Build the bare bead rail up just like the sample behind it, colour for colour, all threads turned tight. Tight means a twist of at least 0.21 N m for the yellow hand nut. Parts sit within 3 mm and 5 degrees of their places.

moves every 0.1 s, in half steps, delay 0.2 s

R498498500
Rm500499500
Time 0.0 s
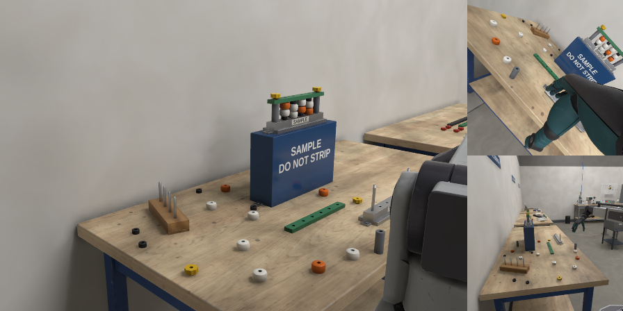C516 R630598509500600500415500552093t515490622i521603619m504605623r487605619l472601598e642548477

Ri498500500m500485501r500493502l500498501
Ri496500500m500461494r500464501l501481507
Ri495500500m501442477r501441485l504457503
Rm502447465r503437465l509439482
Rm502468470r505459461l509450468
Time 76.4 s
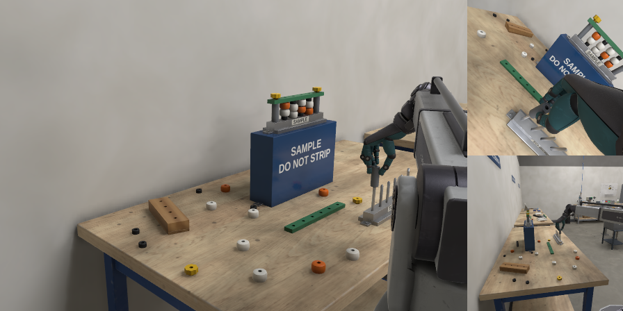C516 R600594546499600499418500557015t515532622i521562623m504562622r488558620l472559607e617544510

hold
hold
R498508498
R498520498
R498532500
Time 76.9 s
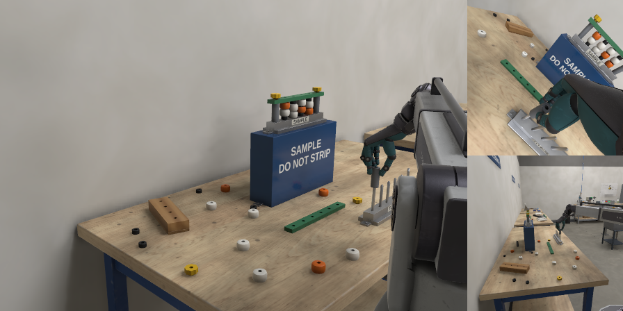C516 R600594546499600499418500557015t515532622i521562623m504562622r488558620l472559607e618545510

R498542500
R498546498
R498544498
R498538500
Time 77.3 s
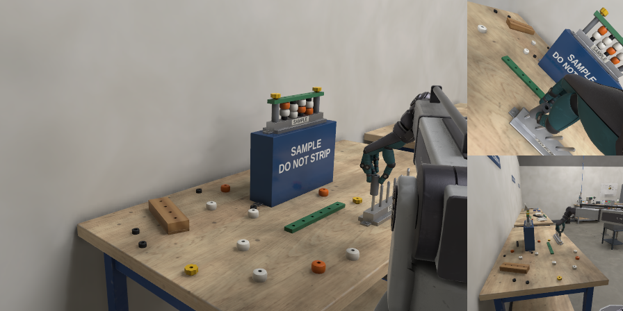C516 R600601546499600499418500557015t515532622i521562623m504562622r488558620l472559607e618551510

R498530500t501507498i500496499m500497499
R498522498t500502500i500499500m500499500
R498514500t500499500i500501500m500501500
Rr500501500l500501500
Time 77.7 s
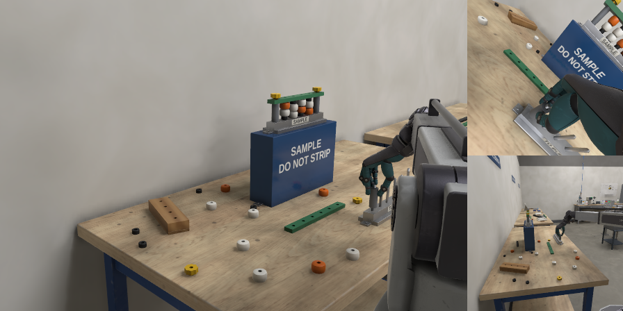C516 R600610546499600499418500557015t515532622i521562623m504562622r488558620l472559607e618558510

Rt500499500i500501500m500501500r500502500l500502500
Ri500501500m500502500
Rt500497500i500503500m500503500r500504500l500504500
Rt500494500i500509500m500507500r500508500l500509500
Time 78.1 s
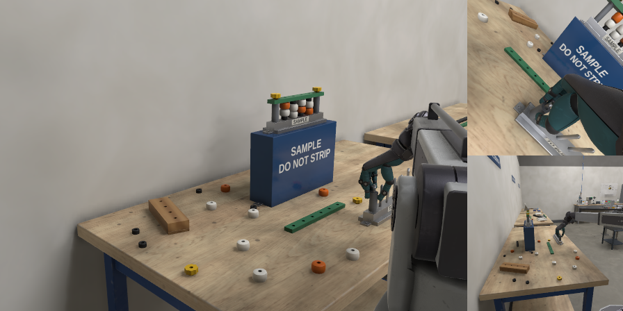C516 R600611546499600499418500557018t515531622i521564623m504563623r488558620l472560607e618560510

Ri500507500r500510500l500510500
R496500499i500504500l501507500
Rr500505500
R498496498l501501500
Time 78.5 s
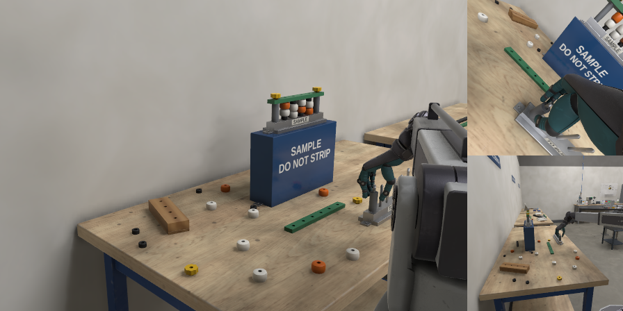C516 R600611546499600499418500557030t515525622i521571623m504570623r488567620l472569608e618560510

R498486500l500501500
R498474500l500501500
R498454500l500501500
R500440498500502498500l500501500
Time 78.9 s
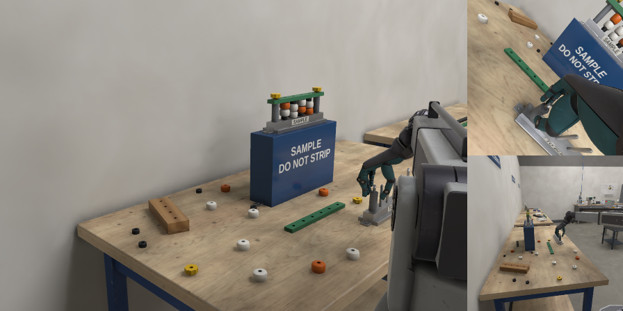C516 R600610546499600499418500557031t515525622i521571623m504571623r488571620l473571608e618559510

R507436493500512498500l500501500
R512440487500522500500
R507456493502530500500
R498474500502534500500
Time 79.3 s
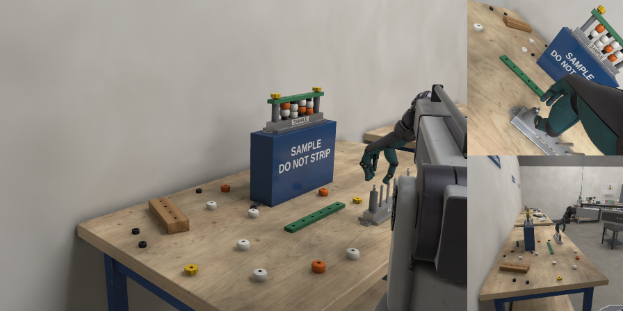C516 R602597545500600499421501562032t515524622i521571623m504571623r488571620l473572608e618548508

R491484504500536500500
R489488506502536500500
R489490504502532500500
R491494504502528500500t500499500m500501500r500501500l500501500
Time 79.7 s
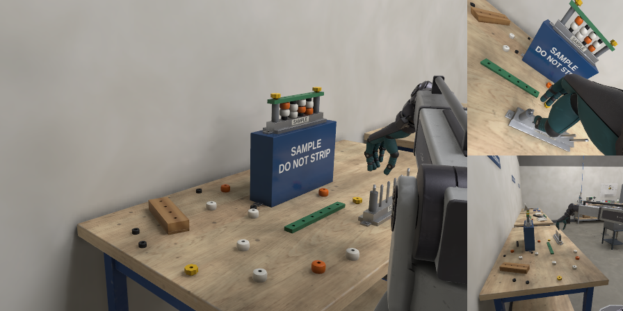C516 R602591545500600499440500580032t515524622i521571623m504571623r488571620l473573608e614543502

R493506504500520498500t500495500i500504500m500505500r500505500l500505500
R496514501500512498500t500494500i500506500m500506500r500507500l500507499
R496512499l500505499
R496504499t500497500
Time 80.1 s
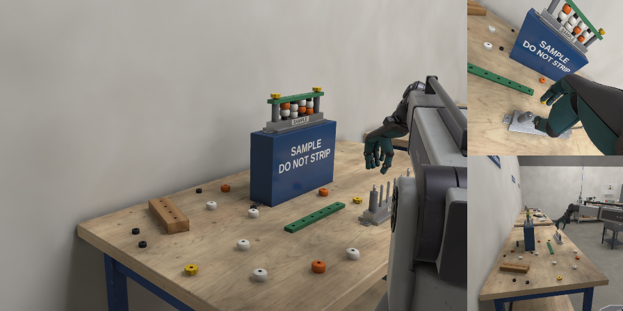C516 R600592546500600499456501590036t515522622i521573623m504573623r488573620l473575607e609542499

hold
hold
hold
B499496501
B496489503
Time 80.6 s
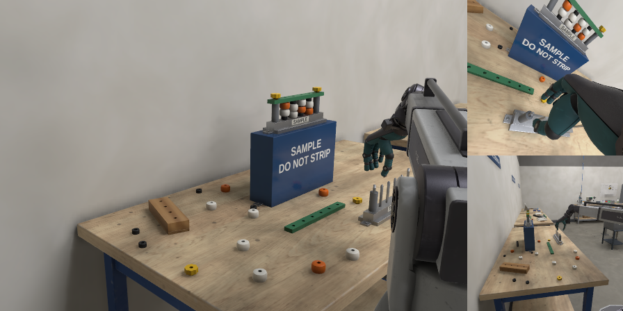C516 R600593546500600500457500590044t515518622i522577623m504577623r488578620l472579607e608544498

B494480505
B492472507
B490466509
B488461511
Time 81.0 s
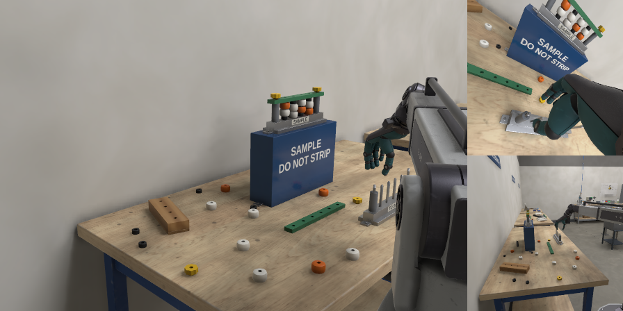C516 R602592549500600500456500590044t515518622i522577623m504577623r488578620l472579607e611544501

B486456512
B485452513
B485450514
B485450514
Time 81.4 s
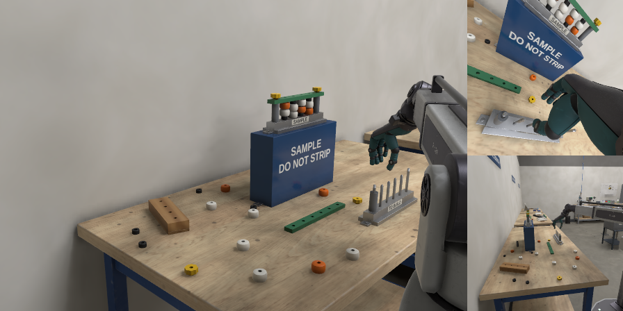C516 R609592561500600500453500588044t515518622i522577623m504577623r488578620l472579607e620544514

B485450513
B485452513
B486455512
B488459511
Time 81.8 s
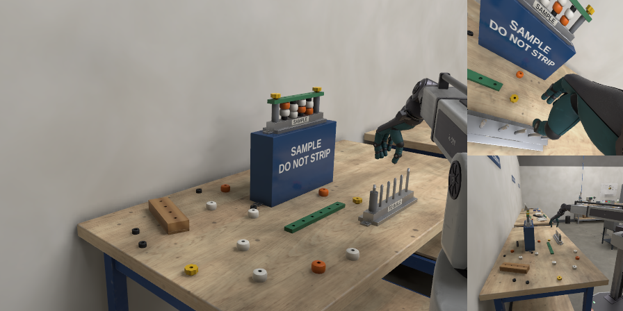C516 R619593578500600500450500586044t515518622i522577623m504577623r488578620l472579607e631544531

B490465509
B491472508
B493479506
B496486503
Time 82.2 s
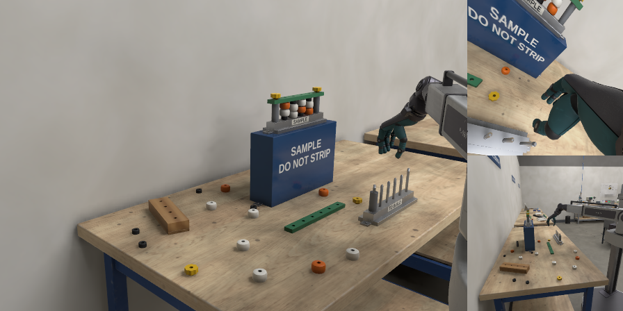C516 R626593592500600500447500585044t515518622i522577623m504577623r488578620l472579607e639544545

hold
hold
hold
hold
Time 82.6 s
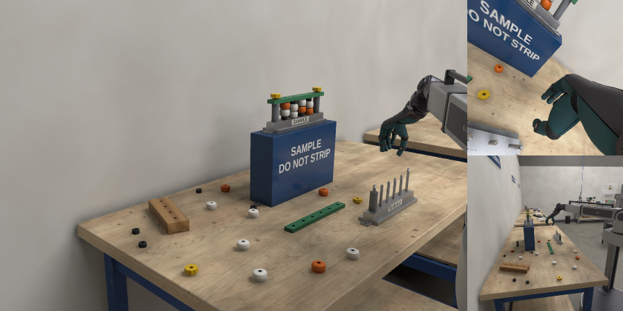C516 R628593597500600500446500584044t515518622i522577623m504577623r488578620l472579607e642544550

hold
hold
hold
R494490499500504500500
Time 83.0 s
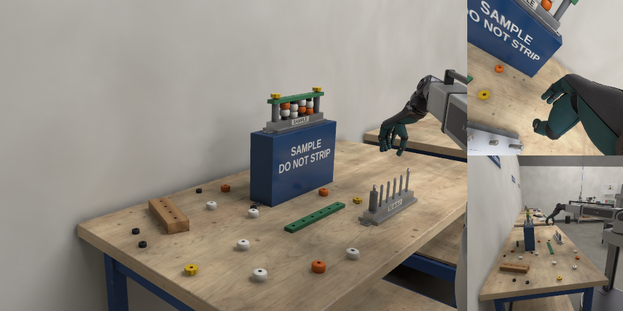C516 R628593596500600500446500584044t515518622i522577623m504577623r488578620l472579607e642544550

R487484498500508500500
R468494494500516500500
R447512492500524500500
R429528492500530500500
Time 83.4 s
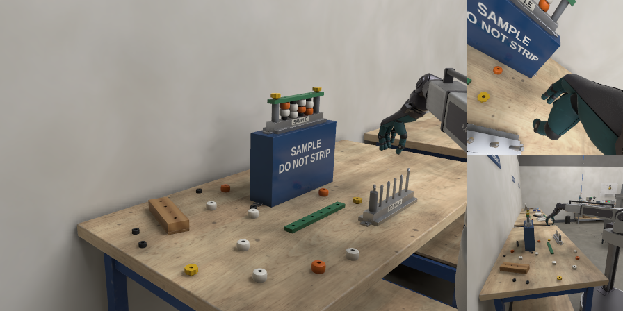C516 R627591596500600500448500586044t515518622i522577623m504577623r488578620l472579607e641542549

R421538491502534500500
R420540489502536500500
R424540486500536500500
R424542484500536500500
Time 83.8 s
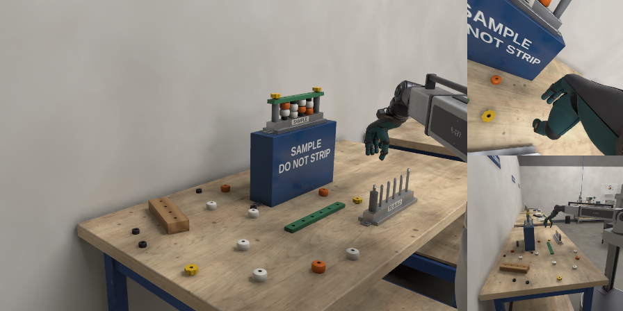C516 R613597595500600500468500595044t515518622i522577623m504577623r488578620l472579607e625547544

R424542486502534500500
R418540500502532500500
R411538513500528500500
R413534523500522500500
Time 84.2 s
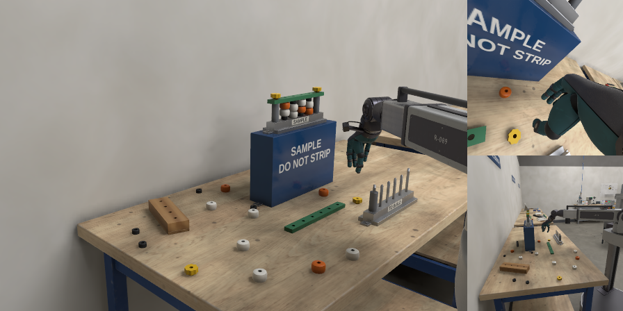C516 R599605592500600500492500600044t515518622i522577623m504577623r488578620l472579607e605555539

R425532525500518502500
R452528517500512502500
R475522509500506500500
R490512502
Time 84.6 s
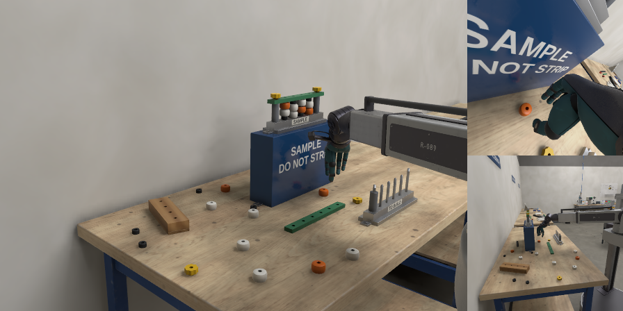C516 R581613595501600500512500599044t515518622i522577623m504577623r488578620l472579607e586562543

hold
hold
R498500500
hold
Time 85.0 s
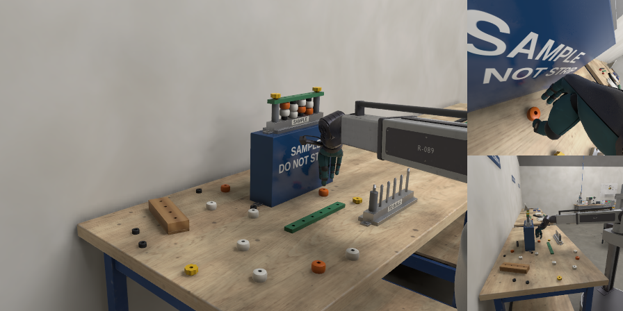C516 R576617597500600500516500599044t515518622i522577623m504577623r488578620l472579607e582564545

R498508500
R498516500
R498526500
R498532500
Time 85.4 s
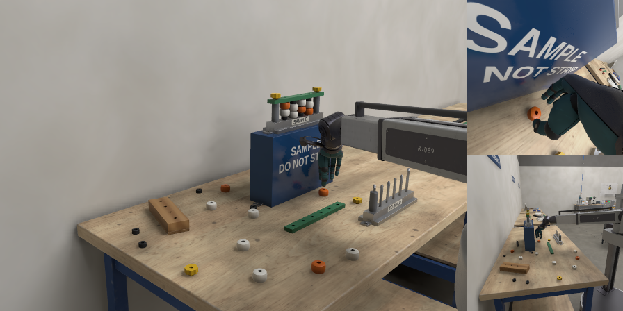C516 R576618597500600500516500599044t515518622i522577623m504577623r488578620l472579607e582565545

R498530500
R498526498t500503500i499493500m500499500r500498500l500491501
R498520498t500506500i499490500m500495500r500494500l500489501
R498516500i500490500m500492500r500491500l500491501
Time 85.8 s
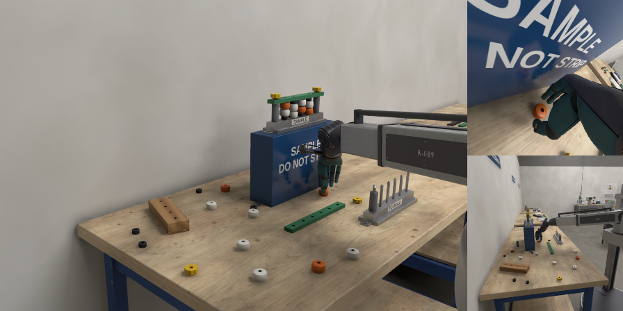C516 R576625597500600500516500599044t515518622i521577623m504577623r488578620l472579607e582570545

Rt500505500m500495500r500494500
R498502500t500504500m500495500r500494500
Rt500504500m500496500
Rt500501499i500496499m499500500r500496500l500499500
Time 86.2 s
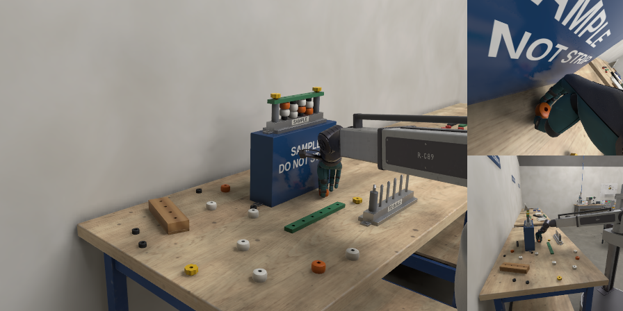C516 R576627597500600500516500599030t515524622i521567623m504570623r488570620l472569608e582573545

Rt500505499i499493499m500500499r500494500l500495500
Rt501510497i499491498m500499499
Rt501509498i500493499l500496500
Rt501508498r500497500l500497500
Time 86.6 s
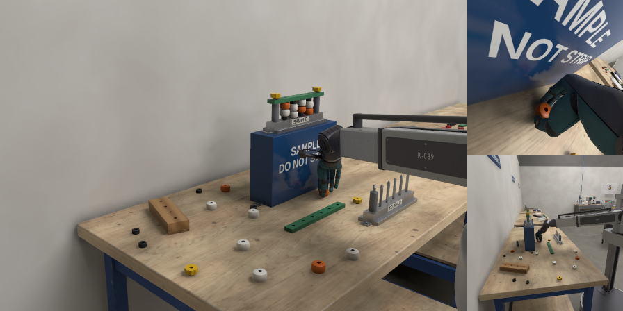C516 R576627597500600500516500599027t515525622i521565623m504569622r488564620l472566608e582573545

hold
hold
R498488500t501507498
R502476498i499495499
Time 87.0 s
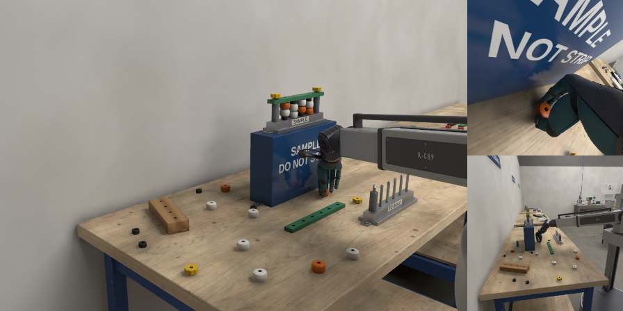C516 R576627597500600500516500599026t515526622i522564623m504568622r488560620l472562608e582573545

R522468486500490500500t501506498
R546464475500478500500t501506499
R568462464500470500500
R580462460500464500500t502508498i500494499
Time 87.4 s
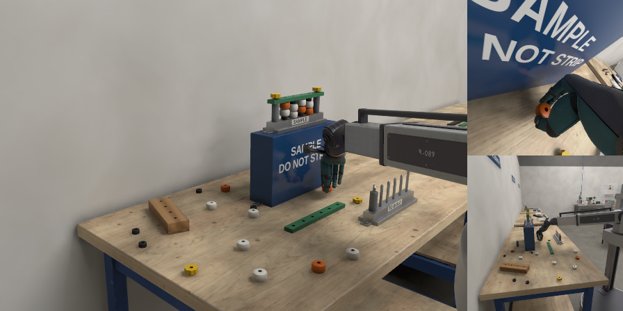C516 R579622595500600500511500599026t515525622i521564623m504568622r488560620l472562608e585569543

R575460467500462500500t502510498
R565462477500462500500t502511497i500493499m500499500
R555464487500462498500t501512497
R549462492498462498500i499492499m500498500
